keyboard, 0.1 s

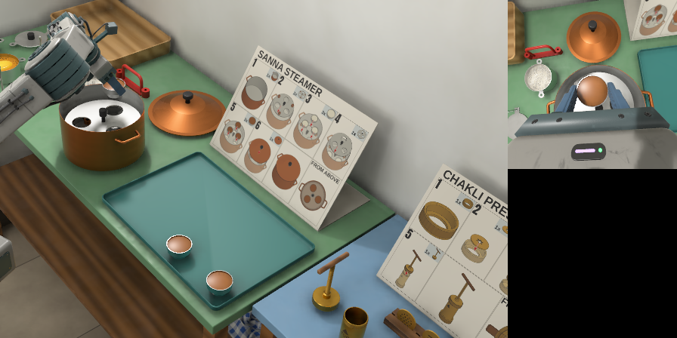R -276 1091 1630, 40 85 34, 63 1 -78, 56. Camera 1271, 5 64 77, 100 -8 0

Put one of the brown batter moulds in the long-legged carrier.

> a1 f11 w4 q1 x10
